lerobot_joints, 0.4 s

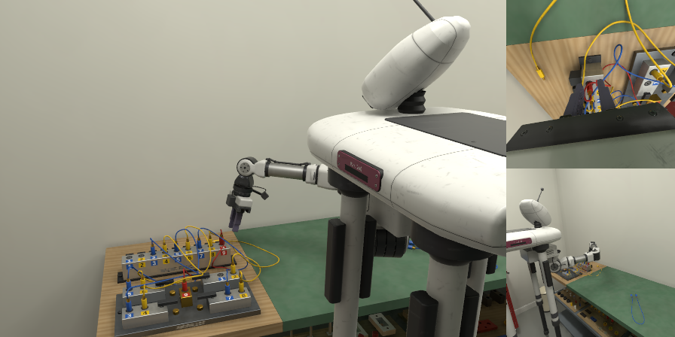R joints 23 91 -87 80 100 -81 139, 805 237 135, -2 27 -96, -99 -13 -1, 26. Torso joints 666. Base. Camera -578 532 774, 92 -25 -29, -27 -96 -2
{"j1.pos": 22.6, "j2.pos": 90.7, "j3.pos": -87.4, "j4.pos": 79.8, "j5.pos": 99.8, "j6.pos": -80.6, "j7.pos": 139.2, "grip.pos": 23, "t1.pos": 666.5, "forward.pos": 0.0, "left.pos": 0.0, "turn_left.pos": 0.0}

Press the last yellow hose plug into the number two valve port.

{"j1.pos": 26.5, "j2.pos": 83.6, "j3.pos": -84.2, "j4.pos": 73.0, "j5.pos": 102.0, "j6.pos": -71.2, "j7.pos": 135.0, "grip.pos": 23, "t1.pos": 668.1, "forward.pos": 0.0, "left.pos": 0.0, "turn_left.pos": 0.0}
